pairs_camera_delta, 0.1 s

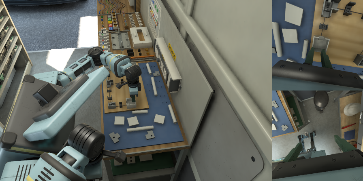R -127 272 667, -1 69 72, 14 71 -69, 110. L -18 48 1229, -1 69 72, -9 -72 69, 23. Base. Camera 1009, 1 -69 -72

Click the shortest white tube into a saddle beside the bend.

R: position x=+0 y=+0 z=+0 rotation rx=+0.1 ry=+0.0 rz=+0.0 | L: position x=+40 y=+22 z=-20 rotation rx=+0.0 ry=+0.3 rz=+0.4 | base forward=+0 left=+0 turn_left=+0.0
